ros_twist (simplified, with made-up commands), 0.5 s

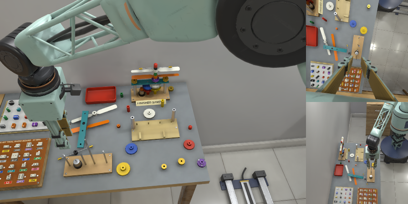R 587 -817 209, 4 0 -100, 50 86 2, 36. Base. Camera 600 -331 879, -37 -51 -78, -81 58 1

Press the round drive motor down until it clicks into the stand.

twist: {linear: {x: 0.003, y: -0.001, z: -0.136}, angular: {x: 0.00, y: 0.03, z: 0.00}}
gripper: {position: 0.036}
cmd_vel: {linear: {x: 0.000, y: 0.000}, angular: {z: 0.000}}
